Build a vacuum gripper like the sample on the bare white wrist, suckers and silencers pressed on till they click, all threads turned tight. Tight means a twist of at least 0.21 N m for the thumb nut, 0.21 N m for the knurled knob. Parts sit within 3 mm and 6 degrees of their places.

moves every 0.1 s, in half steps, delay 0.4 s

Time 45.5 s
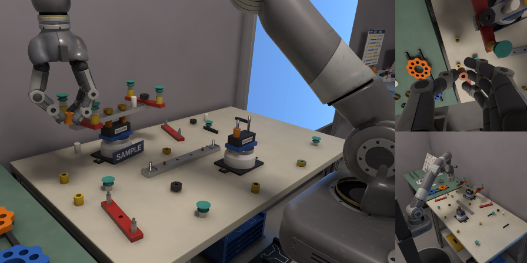C520 R435552425504600503586495551014t500484674i530514676m500521678r470513676e533479419

R598496549501510497500
R598502549501512497500
R596504550500512496500
R595506548500510496500
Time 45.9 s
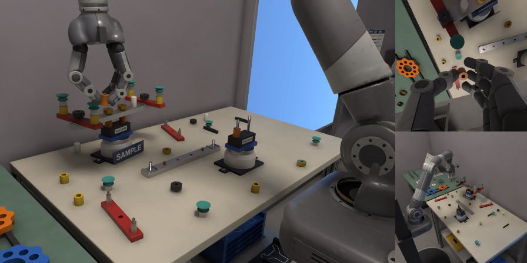C520 R455545435505600503590494544014t500484674i530514676m500521678r470513676e551468418

R595508548501510497500
R595508548501510497500
R595506548499510498500
R595508548501512497500
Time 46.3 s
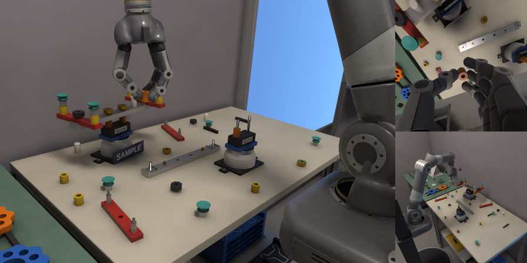C520 R479546447507600503593493535014t500484674i530513676m500521678r470513676e566461412

R597508547501512497500
R595508548501510497500
R596508550501510497500
R596508550501510497500
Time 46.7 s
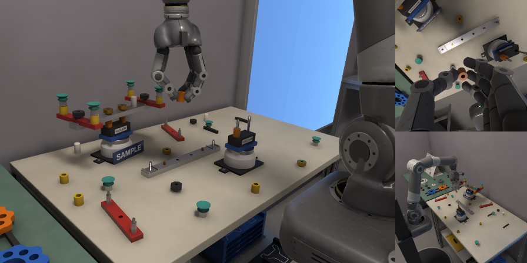C520 R498548456507600502596492529014t500484674i530513676m500521678r470513676e576457403

R595508548501510497500
R591510546501512497500
R582516542501510497500
R564528533501508497500
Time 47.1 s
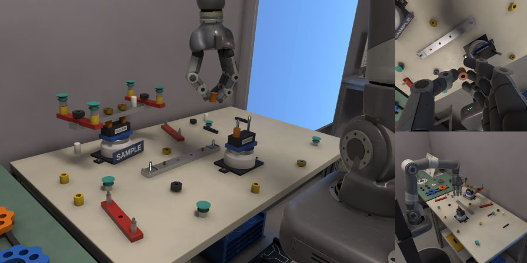C520 R519550467509600502597491521014t500484674i530513676m500521678r470513676e581456397

R543536522501506497500
R521536510501504497500
R507530503
R500516500
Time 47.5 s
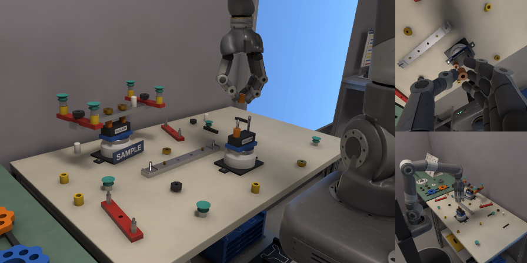C520 R538553476510600501599490513014t500484674i530513676m500521678r470513676e583456396

hold
R500500500
hold
hold
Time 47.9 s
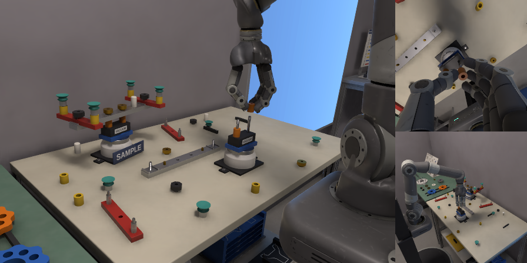C520 R543560478511599501599489511014t500484674i530513676m500521678r470513676e583456399

R498504501500500496500t500505499m500488496
R497510502500500493500
R497512502
R500510500t500507498r500499500
R502510499
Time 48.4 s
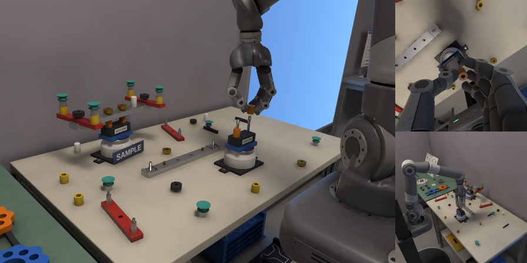C520 R543561478512599501599488511014t500483675i530513676m500520678r470513676e582456400

R500512500
R500508500
hold
hold
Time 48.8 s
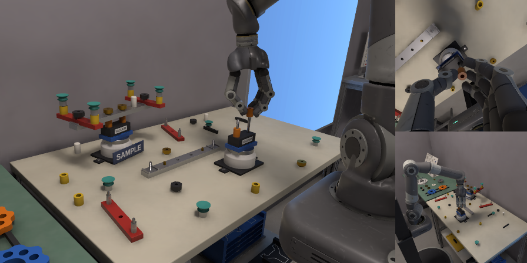C520 R542563479514599501598486511014t500483675i530513676m500520678r470513676e582456401

hold
R500514500
R500526500
R500530500
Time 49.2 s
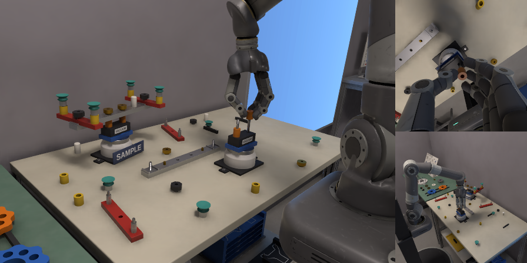C520 R542564479514599501598486511014t500483675i530513676m500520678r470512676e582456402

R500528500e503504519
R500528500
R500528500
R499522498
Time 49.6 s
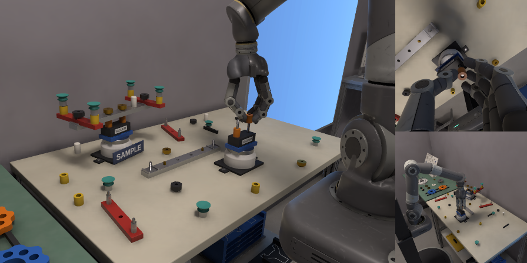C520 R542569479514599501598486511014t500483675i530513676m500520678r470512676e581457404

R500512500
hold
hold
Rt500504499m500494498
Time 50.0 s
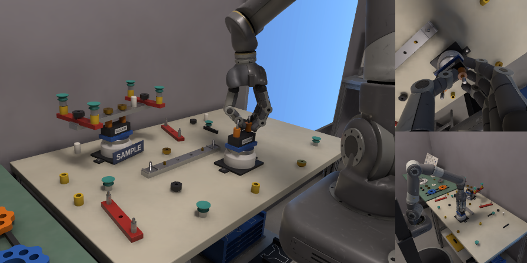C520 R542575479514599501598486511013t500483675i530513676m500520678r470512676e582457407

Rt500499500m500499500
R500502500502500499500t500498500i500502500m500501500r500502500
Rt500497500i500503500m500502500r500503500
Rt500495500i500505500m500503499r500505500
R500498500t500489501i500509501m500508500r500510501
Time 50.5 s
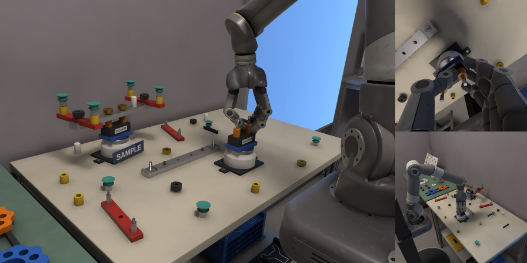C520 R542575479514599501598486511014t500483675i530513676m500520678r470512676e582458407

R497482499t500478501i500518502m500516500r500518502
R493464500t500477500m500511500r500517502
R492446498498496501500t500488500m500505500
R490438499498486501500t500497500
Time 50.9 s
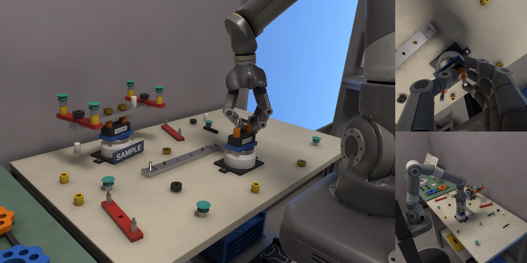C520 R542575479514599502598485511022t500479675i530518676m500524678r470517676e582457407

R480444499498468501500t500502500i500502500
R469460496498450501500
R456478495498438501500i500501500r500501500
R448494493498436504500
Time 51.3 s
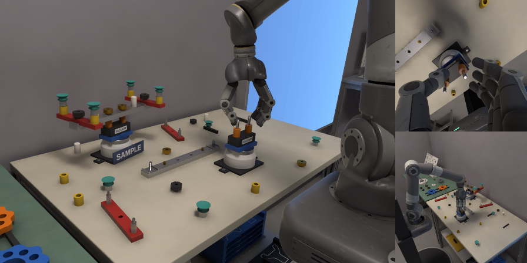C520 R540564479514599502598486515050t500461676i530533678m500535678r470533678e582456402

R444506494498436504500
R446514494498436504500
R446520494498434504500
R448522493497434502500
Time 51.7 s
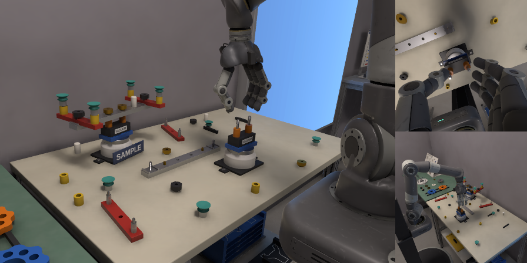C520 R533558478511599506585487551048t500463676i530534678m500534678r470534678e582456400

R449524495497436502500
R449526495497436502500
R451526494497436502500
R452528495497436502500e494512542
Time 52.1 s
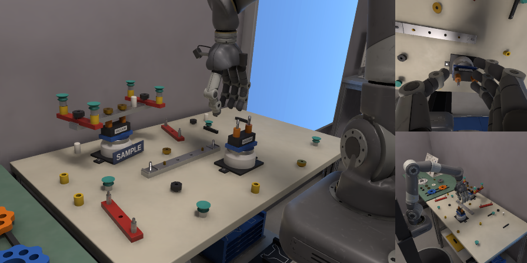C520 R519562476505600508545491589048t500463676i530534678m500534678r470534678e580457405

R455534496497436502500e495514548
R458538498497436502500
R462540496497436499500
R465544497497436499500
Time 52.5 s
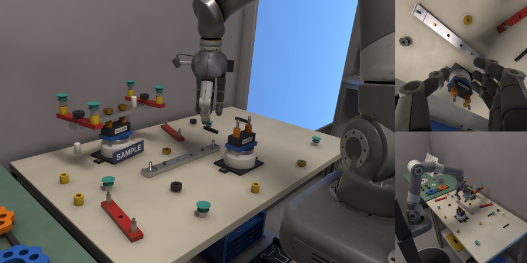C520 R509568475501600507503493600048t500463676i530534678m500534678r470534678e577459413

R475550497497438499500
R486552500497444499500
R493542500498466501500
R497532499500488500500
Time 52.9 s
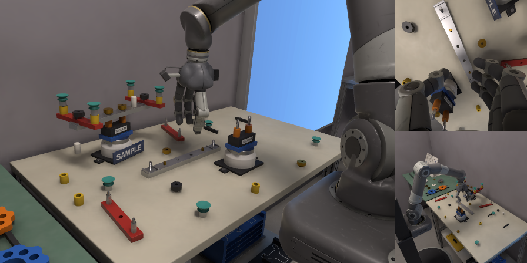C520 R499577474499600503449496586048t500463676i530534678m500534678r470534678e574464424

R500516500
R500504500
hold
hold
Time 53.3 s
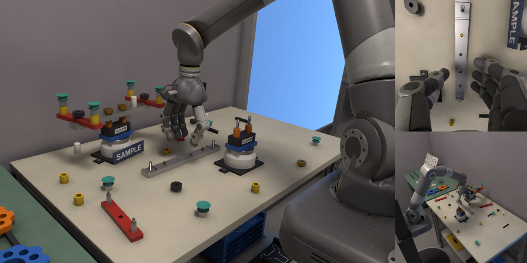C520 R497586474498600501428498569048t500463676i530534678m500534678r470534678e572468432

R500516500
R500534500501500502500
R500548500
R501548502e494518528
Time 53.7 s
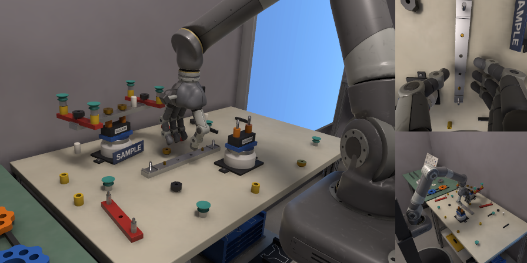C520 R497588474499600502428498569048t500463676i530534678m500534678r470534678e572468432

R500540500
R500528500
R500514500
hold
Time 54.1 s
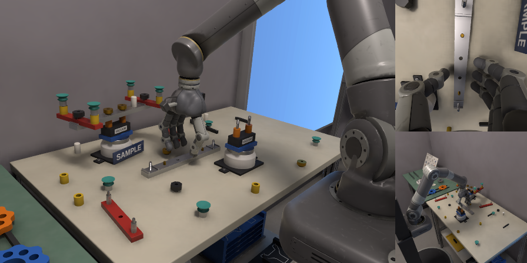C520 R497597474498600502428497569048t500463676i530534678m500534678r470534678e571471437

hold
Rt500508500i500492500m500491500r500492500
Rt500511500i500489500m500488500r500488500
Rt500511500i500489500m500488500r500488500
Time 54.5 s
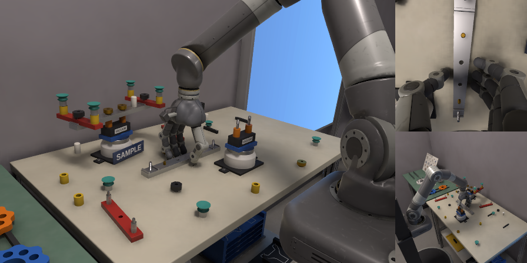C520 R497600474498600502428498569048t500463675i530534678m500534678r470534678e570472439

Rt500512500i500496500m500495500r500495500
Rt500504500i500495500m500500499r500501500
Rt500503499i500498500m500497499r500497499
Rt500511496i500493498m500491497r500491497
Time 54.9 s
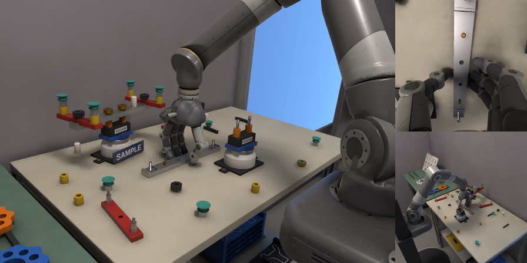C520 R497600474499600501428498569033t500469676i530525678m500525678r470525678e570472439

Rt500520492i500490496m500487496r500487496
Rt500523491i500488496m500487496r500488496
hold
R500494500
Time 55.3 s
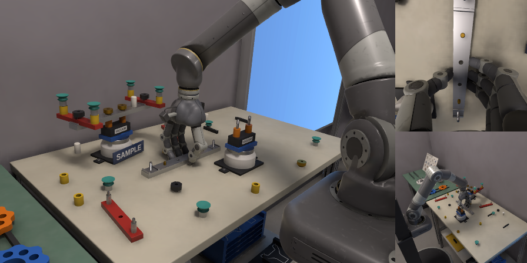C520 R497600474499600501428498569028t500471675i530523678m500523678r470523678e570472439

R500478500t500522492
R500452500
R502432499
R504416500
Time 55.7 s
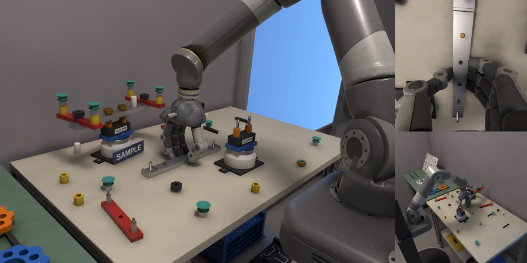C520 R497600474498600502428498569026t500472675i530522677m500522678r470522677e570472438

R506406498
R516400499
R531404499
R548418500
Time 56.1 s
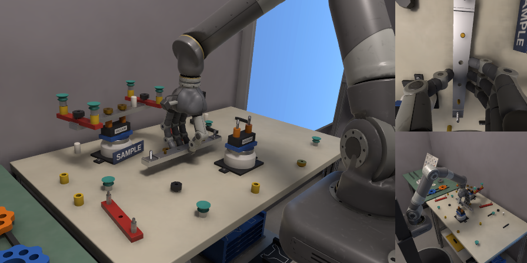C520 R498584474498600502428497569026t500473675i530522678m500522678r470522677e573467431

R564432499
R578450500
R591468501
R594480501
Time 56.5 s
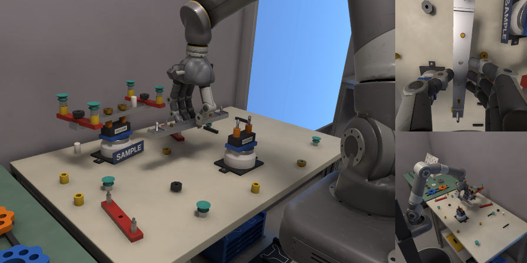C520 R504567474497600503428496569026t500473675i530522678m500522678r470522678e579460417

R594486501
R581490500
R568494502
R546504501
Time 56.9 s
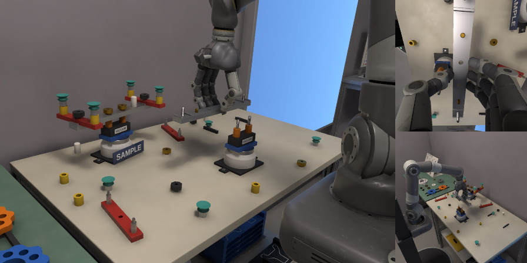C520 R523559474497600502428496569026t500473675i530522678m500522678r470522678e583456400

R522516500
R507516500499500498500
R500508500
hold
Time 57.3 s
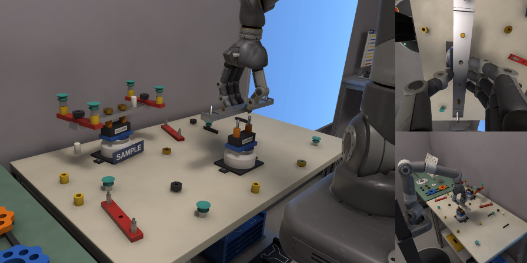C520 R537558474497600502428496569026t500473675i530522678m500522678r470522678e583455391

hold
hold
R500500500
R500504500
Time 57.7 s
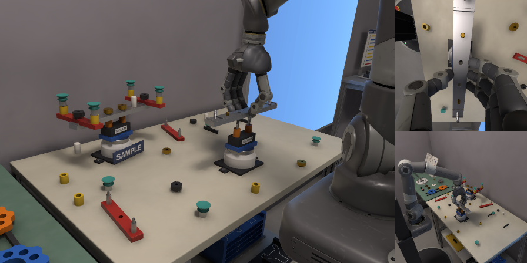C520 R538561474498600502428497569026t500473675i530522678m500522678r470522678e583455392

R500508500
R503510501
R502510499
R500508500
R500508500
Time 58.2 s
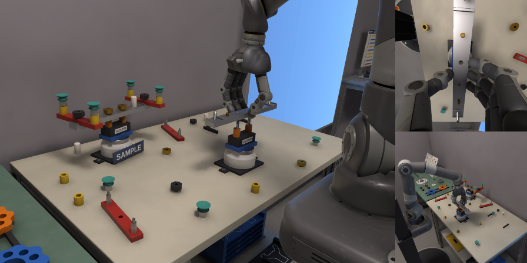C520 R538562474498600502428497569026t500473675i530522678m500522678r470522678e583455393

R500508500
R500508500501500502500
R500508500
R500508500
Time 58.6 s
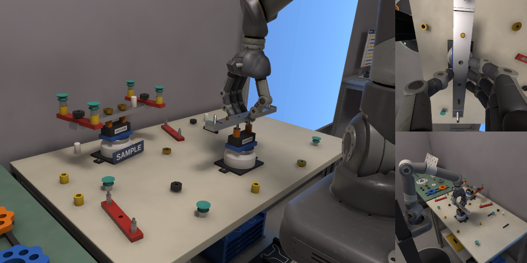C520 R538565474498600502428497569026t500473675i530522678m500522678r470522678e584455394

R500510500
R500510500
R498508501
hold
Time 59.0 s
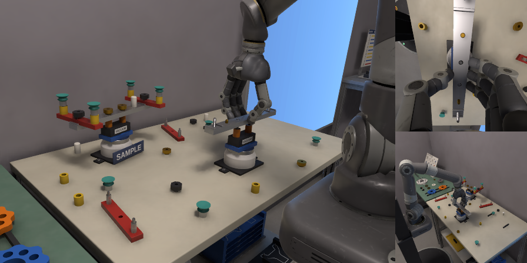C520 R538567474497600502428497569026t500473675i530522678m500522678r470522678e584455395

Ri500488495
hold
hold
R500500500t500515496i500495498m500491498r500495499
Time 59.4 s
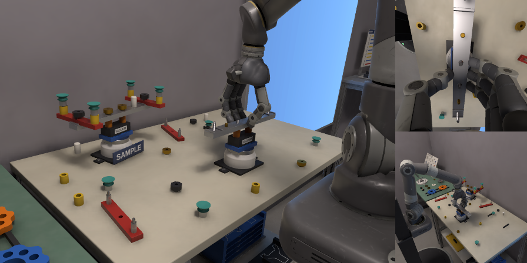C520 R538569474497600502428497569026t500473675i530522678m500522678r470522677e584455397

Rt500503502i500511503m500508504r500511503
Rt500471509i500560503m500532507r500561503
Rt500446505i500591487m500551505r500592486
R498502501t500442499i500579482m500556497
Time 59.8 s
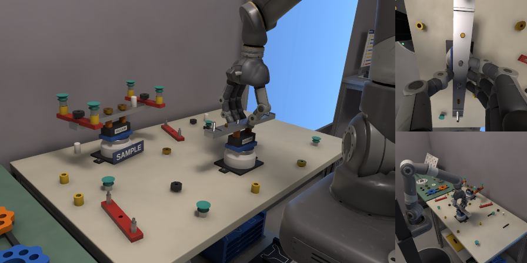C520 R538569474497600502428497569026t500473675i530522677m500522678r470522677e584455397

Rt500457494m500540494
Rt500476493i500516490m500523494r500516490
Rt500488496i500511492r500513490
Ri500509493
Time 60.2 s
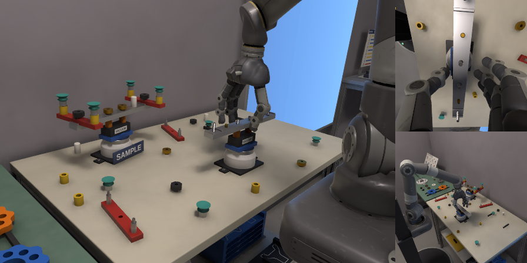C520 R538569474497600502428497569094t500441684i530589678m500559685r470590678e584455397

R503492501t500504498i500507494m500494499
R507478500498502501500t500510499m500489499
R523470502498506501500t500510499m500490499
R548474505497510502500t500510499m500490499
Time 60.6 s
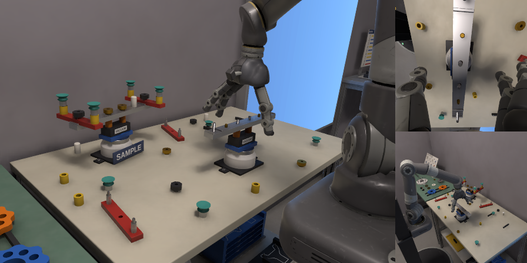C520 R538569474497600502428497569152t500409677i530621660m500590679r470622659e584455397

R572476508497514502500t500508500m500489500
R587474510495516503500t500507500m500488500
R596472509495518503500t500506500m500488500
R599472510495520503500t500506500m500488500
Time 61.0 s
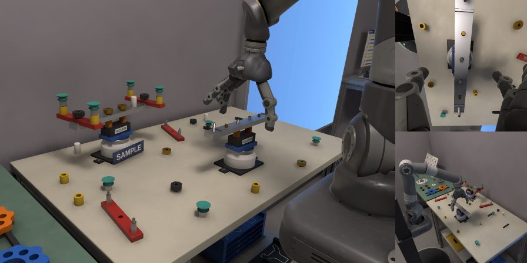C520 R542565475497600502430496571137t500419676i530624657m500579678r470624657e584455392

R599476510492520503500t500507499m500488500
R600484512492520503500t500508499m500488500
R595498510495518503500t500508499m500488500
R583514506497516502500t500509500m500488500
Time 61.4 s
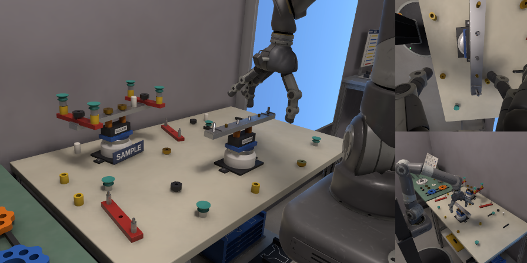C520 R564558477493600499441497581112t500428676i530624657m500563678r470624657e584455386

R564532504497514502500t500509500m500488500
R545552504497514502500t500510500m500488500
R527570502497514502500t500510500m500488500
R507584496497514502500t500510500m500490500
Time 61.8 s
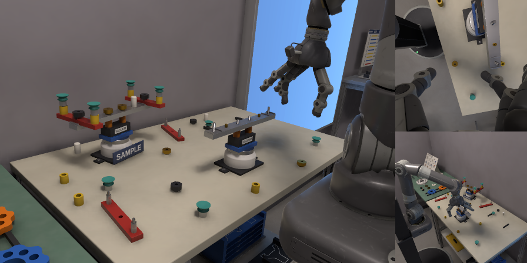C520 R582557479489599496452498588092t500435676i530624657m500551678r470624657e586455389

R495586496498510501500t500512500m500495500
R491578497t500512500m500496500
R492562495502502499500t500512500
R492544495t500512500e515504519
